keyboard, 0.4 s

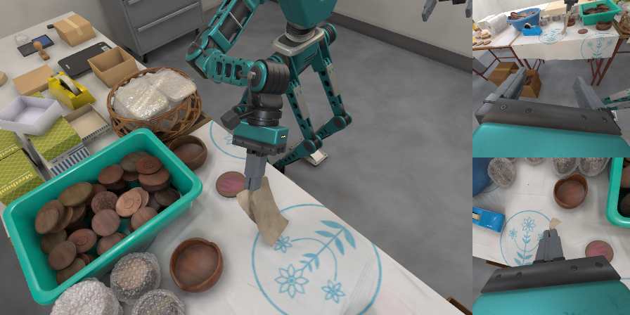R -17 511 369, -21 81 -55, -84 15 53, 2. L 537 440 855, -54 36 -76, -68 35 65, 94. Camera 673, -8 76 65, 100 10 0

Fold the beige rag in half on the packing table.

R> a19 r25 w28 i2 e3 j3 x2
